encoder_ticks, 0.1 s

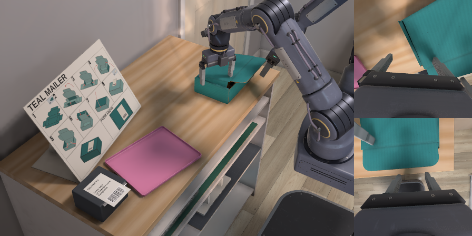R joints -73 36 -57 130 11 16 10, 390 -104 112, 36 0 -93, 0 -100 0, 64. L joints -21 48 -1 81 -21 59 2, 526 48 110, 1 -1 -100, -50 -87 0, 110. Torso joints 514. Base. Camera -83 1233 1040, 42 -63 -65, -83 -55 0
1221,2452,1397,3526,2178,2232,2161,64,1806,2591,2034,2971,1811,2721,2074,110,514,0,0,2048

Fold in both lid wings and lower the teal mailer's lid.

1311,2497,1479,3377,2187,2433,2171,64,1808,2606,2029,2986,1804,2691,2080,110,515,0,0,2048
